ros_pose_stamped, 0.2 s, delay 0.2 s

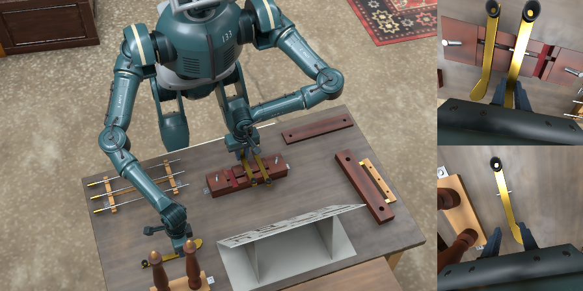R 593 -259 58, 1 1 -100, -100 0 -1, 38. L 331 42 74, 0 0 -100, 1 -100 0, 18. Base. Camera 1405 -355 1750, -56 16 -82, 31 95 -2
right_pose: {position: {x: 0.5931, y: -0.2589, z: 0.0577}, orientation: {x: -0.706, y: 0.708, z: 0.001, w: 0.007}}
right_gripper: {position: 0.0378}
left_pose: {position: {x: 0.3312, y: 0.0423, z: 0.0744}, orientation: {x: -1.000, y: -0.004, z: -0.001, w: 0.001}}
left_gripper: {position: 0.0179}
base: {forward: 0.0000, left: 0.0000, turn_left: 0.000}

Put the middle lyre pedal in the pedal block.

right_pose: {position: {x: 0.5929, y: -0.2589, z: 0.0579}, orientation: {x: -0.706, y: 0.708, z: 0.001, w: 0.007}}
left_pose: {position: {x: 0.3314, y: 0.0418, z: 0.0664}, orientation: {x: -1.000, y: -0.004, z: -0.002, w: 0.001}}
left_gripper: {position: 0.0000}
